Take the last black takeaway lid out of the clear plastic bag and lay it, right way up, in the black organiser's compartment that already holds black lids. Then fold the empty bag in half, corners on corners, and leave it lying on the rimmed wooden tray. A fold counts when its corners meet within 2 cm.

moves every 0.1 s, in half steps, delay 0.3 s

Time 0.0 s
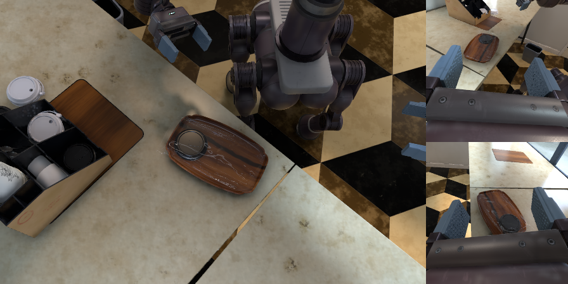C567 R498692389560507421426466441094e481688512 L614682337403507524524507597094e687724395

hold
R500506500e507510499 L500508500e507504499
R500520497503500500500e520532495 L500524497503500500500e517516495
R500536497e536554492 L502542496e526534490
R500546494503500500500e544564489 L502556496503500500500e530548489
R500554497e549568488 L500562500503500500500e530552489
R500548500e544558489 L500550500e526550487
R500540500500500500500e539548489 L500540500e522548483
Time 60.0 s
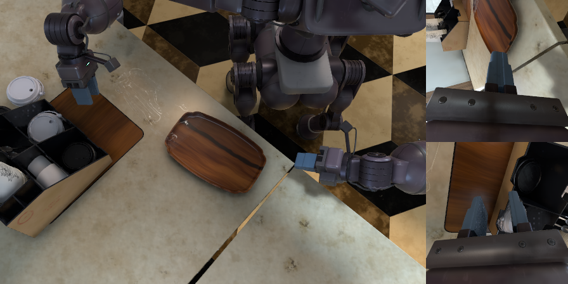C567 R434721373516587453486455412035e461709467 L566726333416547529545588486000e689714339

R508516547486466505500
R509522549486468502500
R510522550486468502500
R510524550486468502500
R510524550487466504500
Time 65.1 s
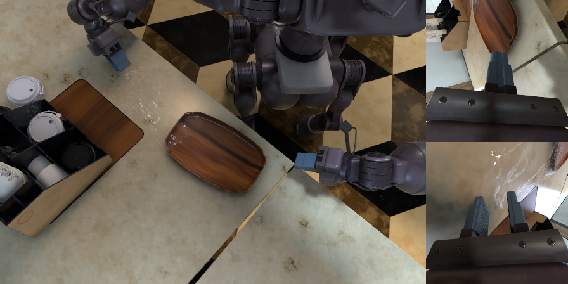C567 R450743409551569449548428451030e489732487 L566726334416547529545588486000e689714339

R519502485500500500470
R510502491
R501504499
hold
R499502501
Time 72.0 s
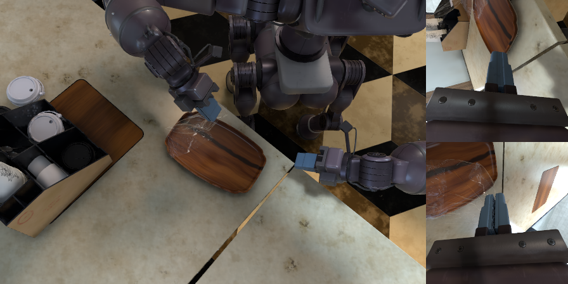C567 R513702351561572467563430466002e449689443 L566726333416547529545588486000e689714339

hold
hold
hold
hold
hold
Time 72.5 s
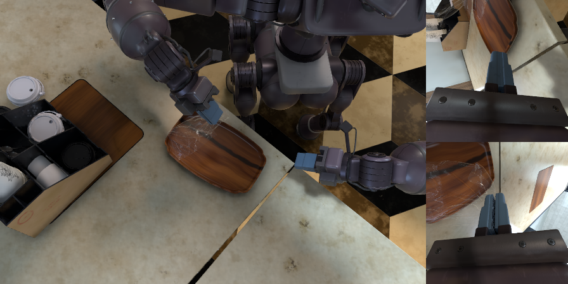C567 R513703350563570466561428466002e449690443 L566726333416547529545588486000e689714339

hold
hold
hold
hold
hold
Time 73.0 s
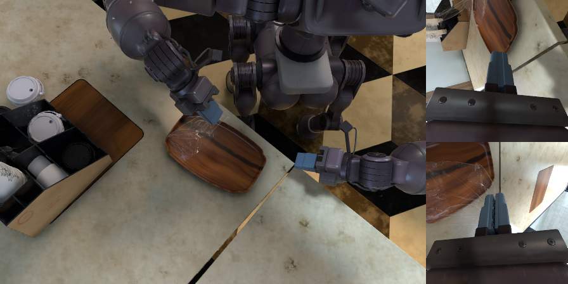C567 R513703350563570466561429466002e449690443 L566726333416547529545588486000e689714339

hold
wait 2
Le498512504
Le494526508
L499502501e491536511
L468508510499496499500e466538507
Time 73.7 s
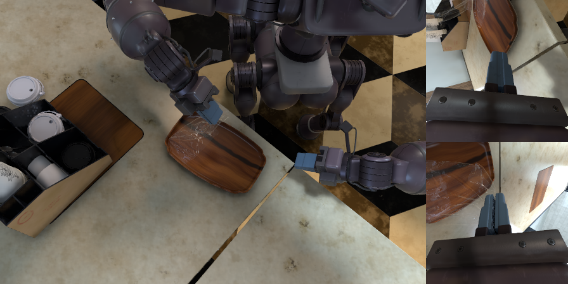C567 R513703350563570466561429466002e449690443 L566726333416547529545588486000e689715340

L427516523499492496500e434522493
L401520534499490493500
R499502501 L398522533496490493500
R491498505501500501500 L399522532496490493500
R477494513504502507500 L398522533499488493500
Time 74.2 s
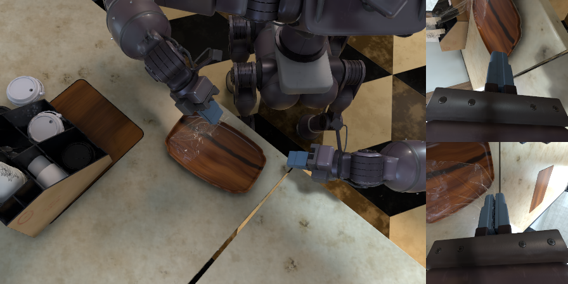C567 R513703351563570466561429466002e449690443 L558728336416548526547588487000e681722340

R469492517505504512500e503488521 L395522533499488493500
R469494520505504512500e504486526 L398522533499488493500
R468494518507502510500 L397522532497488494500
R468492518507502510500 L398526531496490493500e397494521
R478494512504502507500 L412530526497492494500e413496523
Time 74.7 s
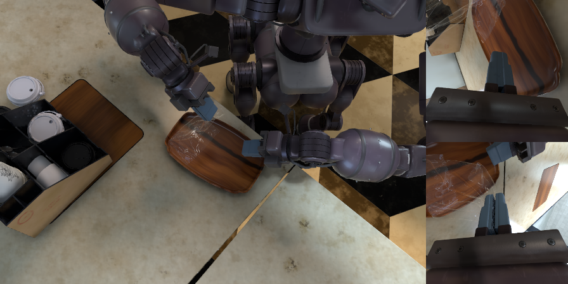C567 R509702353559574467564432464002e449689446 L531734345418555517554584491000e655722338

R491498505 L433534515e435504524
R499502501501500501500 L460538507
L482536501
L496524501
hold
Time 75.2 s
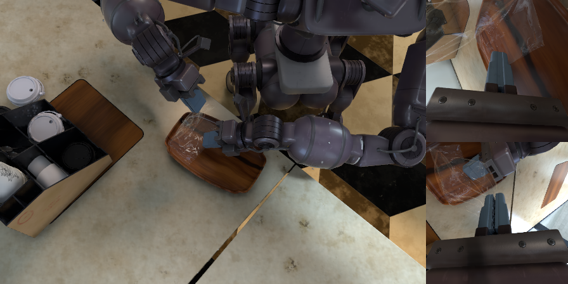C567 R503700357553579469568438460002e450687450 L506741352420559510558581494000e631722343

hold
hold
hold
hold
hold
R501500499
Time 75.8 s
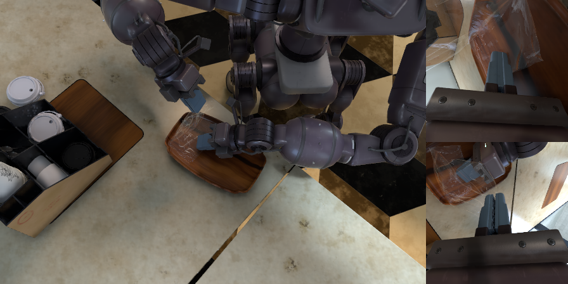C567 R503700357553579469568439460002e450687450 L504746352419558509558581494000e629724345

hold
R501500499
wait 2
R463504528501506501500
R427508556503512503500
R410512571503516503500
R415518567503516503500e544524593
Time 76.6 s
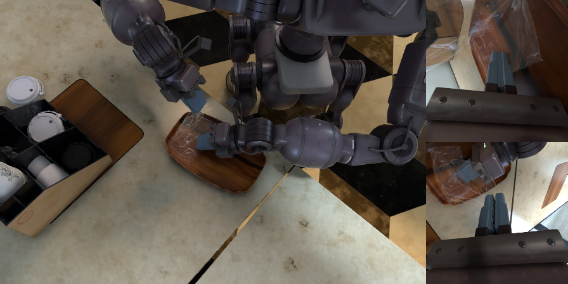C567 R500701359552580468568439458002e451688453 L504746352419558510558581494000e629724345

R419530566499514499500e551532589
R423542567495512494500e557546581
R430554563492510491500e560556572
R436560561492510491500
R445566555492510491500
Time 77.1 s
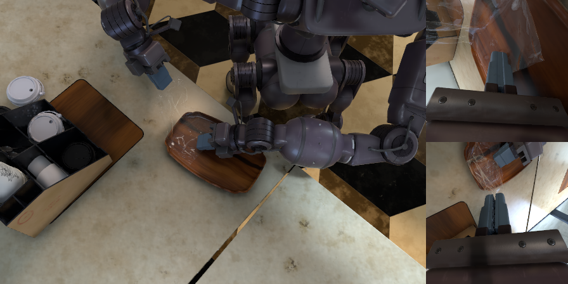C567 R480706376548579462562439451002e461695473 L504746352419558509558581494000e629724345

R452572549492508491500
R461578538495506494500
R469580531496504496500
R476576524497504497500
R482572519497504497500
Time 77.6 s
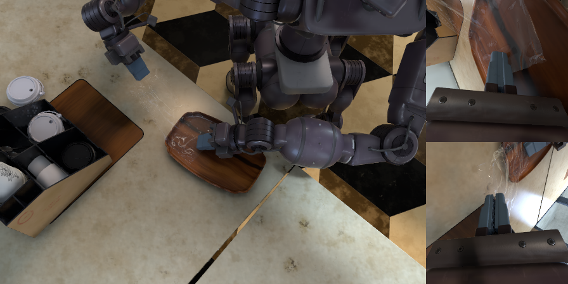C567 R465724391551571452552429452002e477711488 L504746352419558509558581494000e629724346

R487564512
R493552507 L504502499
R496530504 L520484501501498499500
R500506500 L542464502501494499500
R507474493503500503500 L571462506500490500500e565502479
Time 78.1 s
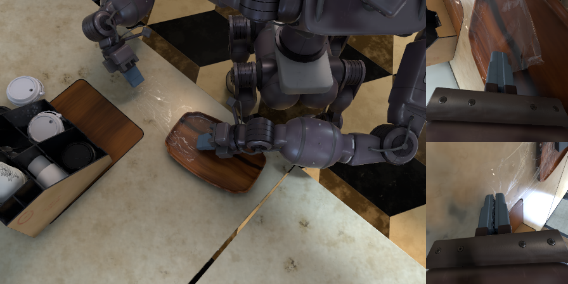C567 R460743396552568449548427452002e485722490 L504746352419558509558581494000e629724346

R513450488504498504500 L591476511500488503500e584518483
R516440485504498504500 L601484513500486503500e592528492
R516438485506498503500 L601484513501484501500e591528499
R518428484507496507500 L600482515501484501500e589524506
R521418481509492510500 L601484513501486501500e589522508
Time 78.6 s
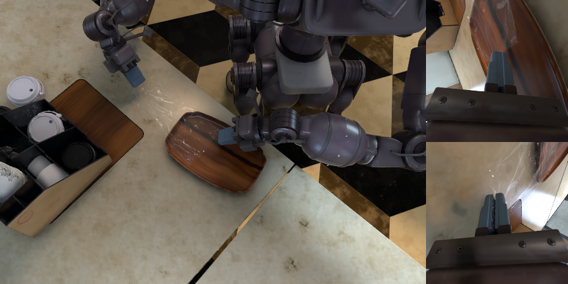C567 R462739395551571451551429451002e484720490 L521739354418558502558582499000e642725342

R524410478513490515500 L603484512501486501500e589520511
R522406477515488516500 L594486511500486500500e581516515
R524404476515488519500 L558490507500490500500e550508511
R527406476515488519500 L520498504
R531412472515486519500e454410450 L501504499500500500500
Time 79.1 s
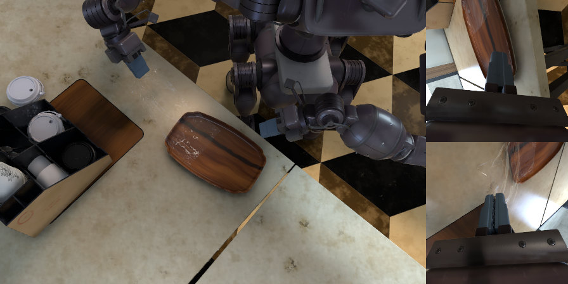C567 R467717390546580460560440448002e474706488 L548734357418556490556583507000e666732343

R538416465515486519500e456410440
R544426462516488523500
R544440462519488526500
R550450460517486528500 L500500500
R554456456516486529500
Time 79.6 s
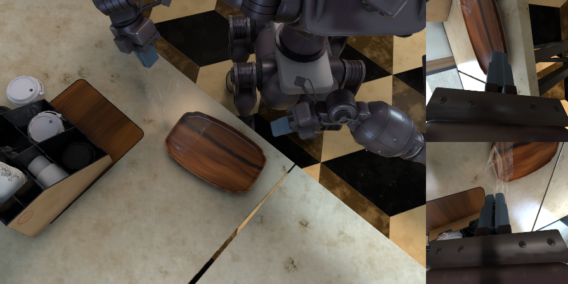C567 R475692382533592477576460449002e461682475 L553733357418556488555583509000e673733345

R557460453517486531500
R556466454517488528500e483438386
R535480471511494517500
R512494489503498506500
hold
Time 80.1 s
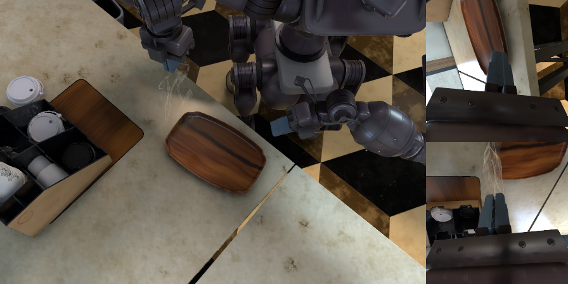C567 R490679370508600496589491455002e452662450 L553733357418556488555583509000e673733345

hold
hold
hold
hold
R499500501
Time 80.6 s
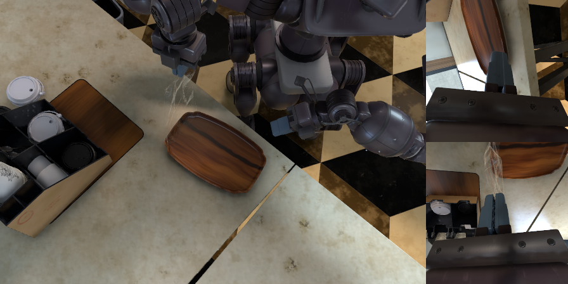C567 R493677368503600498590497457002e452657441 L553733357418556488555583509000e673733344

R499500501
hold
hold
hold
hold
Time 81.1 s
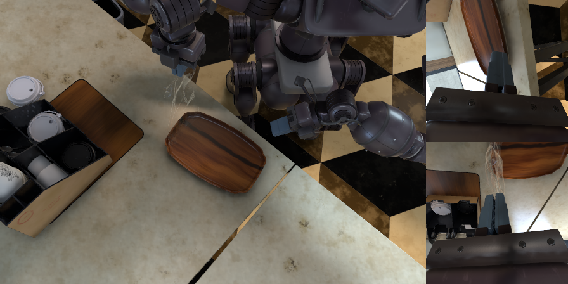C567 R492677368503600498590497457002e452657441 L553733357418556488555583509000e673733344

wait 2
R503512476500502500500
R506522456500504500500
R516532458503504503500
R525534471503504506500
R542530472502502509500e496502436
R554526464505502509500e497506411
R564520458507504510500
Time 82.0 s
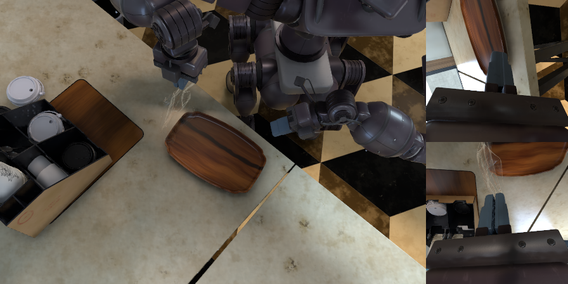C567 R494682361502600499589498455002e451657434 L553734357418556488555583509000e673733344

R570516455505504512500
R573518455505504512500
R572526454507504510500
R573536452505504509500
R577546451505504509500
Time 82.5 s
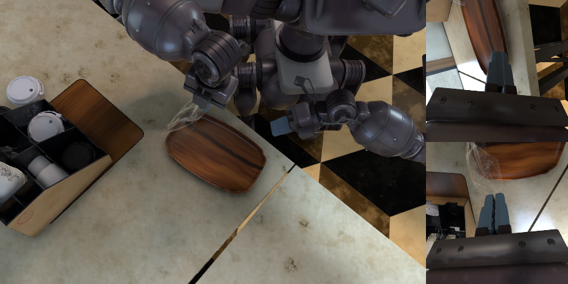C567 R511688350492600504587509452002e453657403 L553733357418556488555583509000e673733345

R576556453505504509500
R572564454504504507500e554506408 L500500500
R566570459501504504500e552504423
R560576462499504501500e548510434
R553584466499504499500
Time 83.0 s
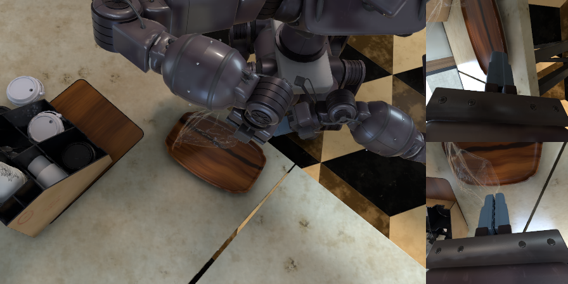C567 R529698338484598510584519449002e463660379 L553733357418556488555583509000e673733345

R545584470500504497500
R535584479e537512461
R526580484e531510469
R512548492e515512484
R503516497
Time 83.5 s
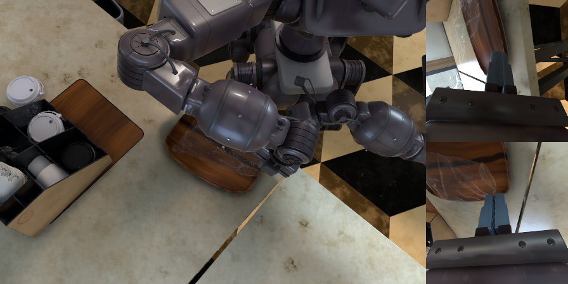C567 R544719328482598512581522446002e476663361 L553733357418556488555583509000e673733344

hold
R500498500
hold
hold
hold
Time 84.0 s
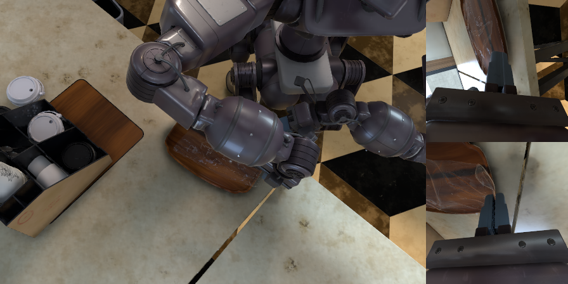C567 R548730325482598511581521446002e480665356 L553733357418556488555583509000e673733344

R500500500
hold
hold
hold
Le498506504
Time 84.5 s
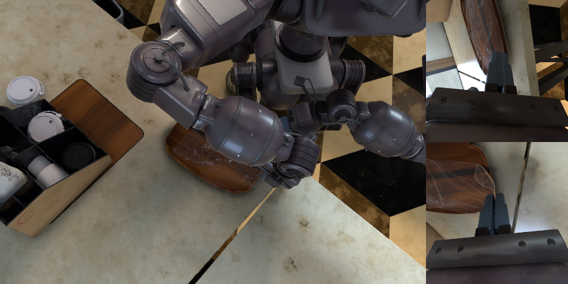C567 R548730325483598511581521446002e480665356 L553733357418556488555583509000e673733345

Le495522515
Le492536524
L497500500e486540526
R493500504 L483500496502488496500e459544529
R485500508 L466502493503472492500
R487500509 L454504494505464487500
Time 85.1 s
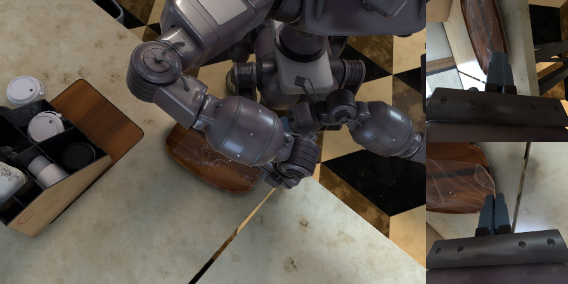C567 R548730325483598511581521446002e480665356 L553733357418556488555583509000e672737347

L454504491505464487500
L457504491505464487500
L455504492505462487500e415492507
L457502491505462487500
L458502487505464487500
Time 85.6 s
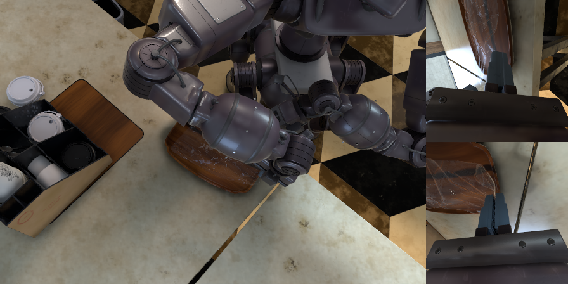C567 R546730327483598511581521446002e479665358 L545734355427563473558578525000e655744352

R501500499 L453506481505470490500
L443508473505478493500e437478508
L438512459502488496500
L433514447e451492518
L446524452e463508525
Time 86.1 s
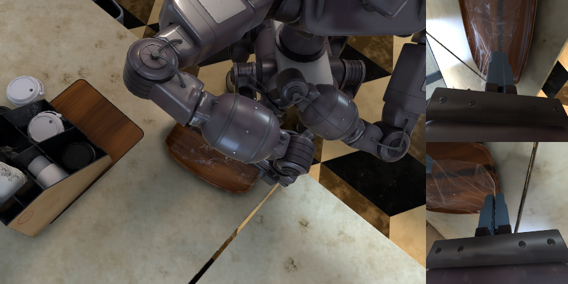C567 R546730327482598511581521446002e479665358 L533735352447572455554570548000e633742356

L463534466
L480538478
R499498501 L491538490
R484484509497500497500 L496528496
R466462523495500494500
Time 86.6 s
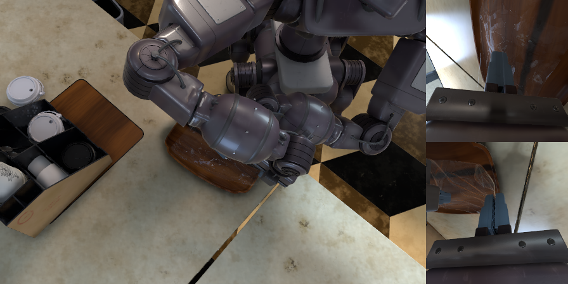C567 R546730326483598511581521446002e479665358 L518742341451574453553568551000e622740360

R453452532492500488500
R450458532492500485500
R448464532489500483500
R449466533488500481500 L501502501
R465478524491500487500 L509488513
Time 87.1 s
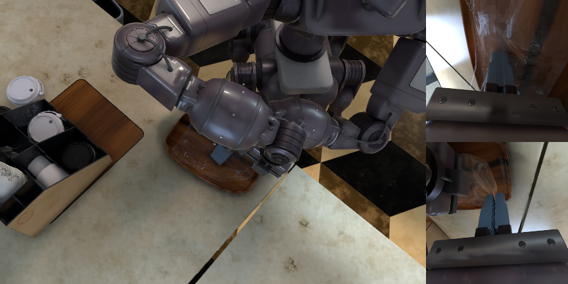C567 R540724331487599508582515445002e471662367 L517746340451573453553568551000e622742361

R487492509 L518472529e507500496
L536464548e516506496
L554468565e525516501
L565472565500502500500e534522502
R500500500 L568476554500506500500e540522499
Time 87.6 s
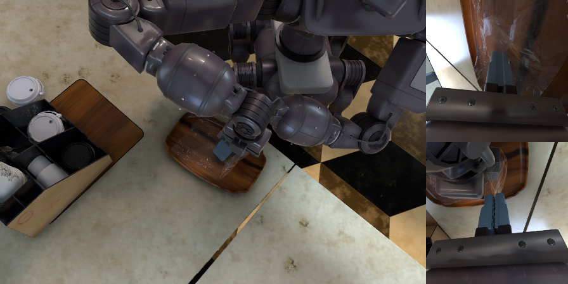C567 R530717337500600500583500445002e459661386 L519743343450573453553568551000e623742361

R485500508493500490500 L559484532500516503500e547516492
R469496520487502477500 L547488516498526504500
R458494528482502471500 L541490503498532504500
R458496528480500469500e469502620 L543492496498534504500
R461502525480500469500 L544494492497534506500
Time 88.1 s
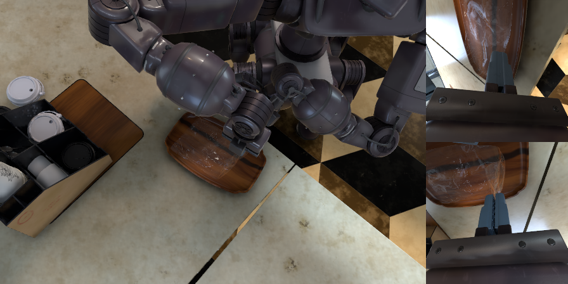C567 R528717339504600496583494445002e455661394 L536736357445572457555570546000e636747359

R461506525482500471500 L544494492497534506500
R462512524482500471500 L544494492498534507500
R462516524480500469500 L544492492498534507500e574488484
R462518524480500469500 L544494492498534504500
R462518524480502472500 L543492491498532504500
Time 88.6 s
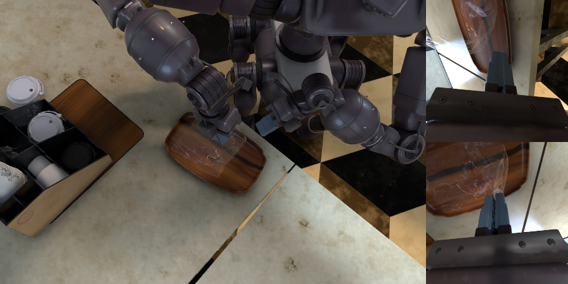C567 R517718346531593479577462449002e449663425 L547734356431568475563573525000e655748355

R475514514487502482500 L530496494498522504500
R491506505
hold
hold
hold
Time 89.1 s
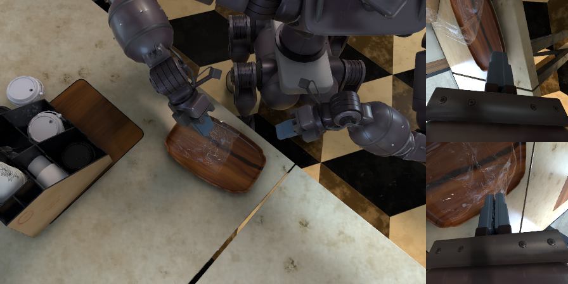C567 R509722351551579466566439456002e450669444 L557732354424564492564577507000e668745353

hold
R512502492e498492483 L474506513500486500500
R525502486e496488469 L448510526499472501500
R528504483501498499500e495490462 L438512532500466503500
R526502484 L439512531500464503500
R517500489499500499500 L439512531500464503500e416522536
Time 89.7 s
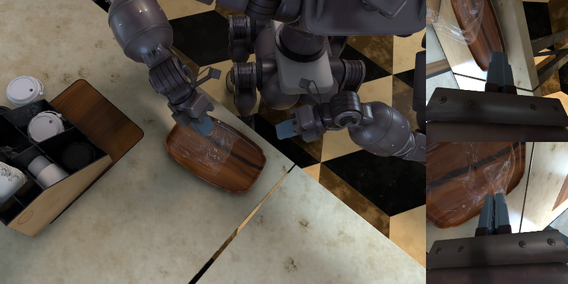C567 R509722351551579466566439456002e450668443 L555733355424564490564577509000e666746353

L439512531499464501500e416516536
R500500500 L441512524497466503500e420512537
L441514513498470504500e429506535
L439518493499480501500e444496521
R500500500 L437522476500492500500e459488508
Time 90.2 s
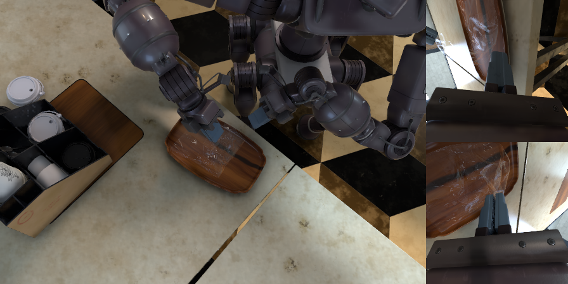C567 R515723347551579466566439456002e449667436 L538736364430563465556578529000e643752362

L442524466e470488500
L451526464e477490499
L467528473e489496499
R497500503 L482526484
R480508513497502497500 L493516493
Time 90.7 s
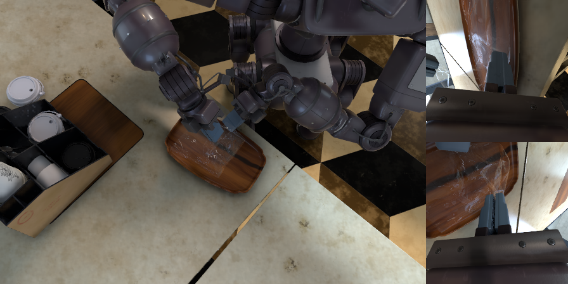C567 R515723347551579466566439456002e449667436 L521742360436562454550579537000e628751367

R461514522495506491500
R452518528493508490500
R455524528493508490500
R462530527493506493500e513524556
R466536522495506494500e511522544
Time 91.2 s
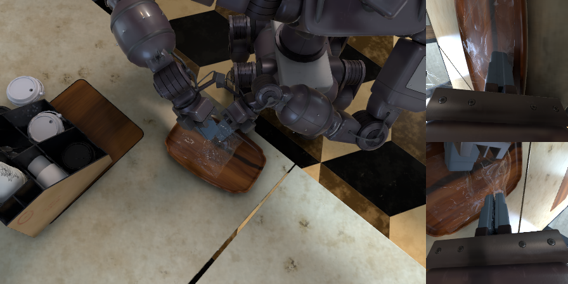C567 R510724350553577464563436456002e450669443 L517746357436561454550579536000e627751368

R471538518495504494500e509526540
R475536517496504493500
R484524512
hold
hold
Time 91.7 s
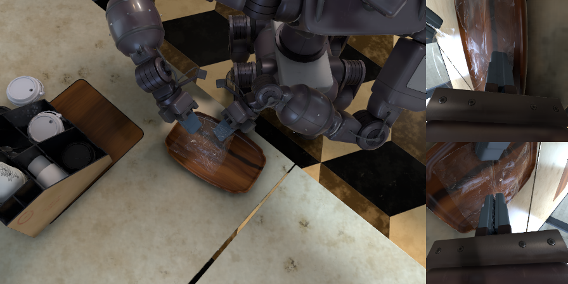C567 R500733357556570456556429457002e453677457 L517746357436561454549579536000e627751368

hold
hold
R488512505
R477524510499498499500
R475528512499498499500
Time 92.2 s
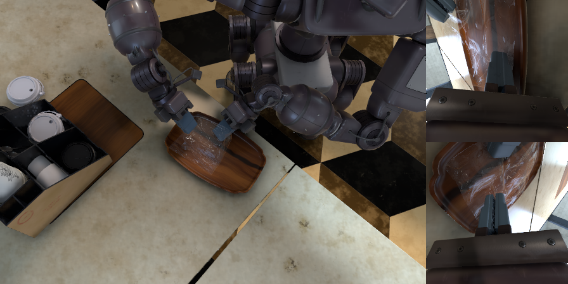C567 R498736358557569455554427457002e454679460 L517746357436561454550579536000e627751368

R484528509500498500500
R491528505
R494528503 L503500500
R497518500 L516486512
L534470526
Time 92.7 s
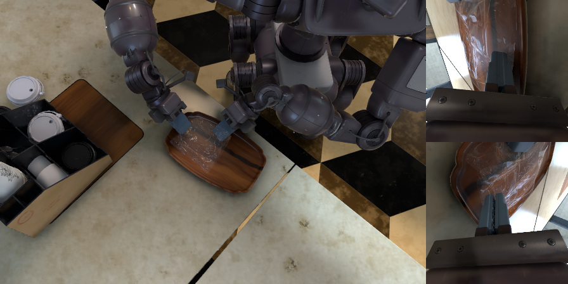C567 R494742361558568456554427458002e455684463 L517746357436561454550579536000e627751368

L558458537e527508494
L572458537501504499500e536508489
L561466520502516496500e539498478
L538476498502528490500
L524482478503534489500
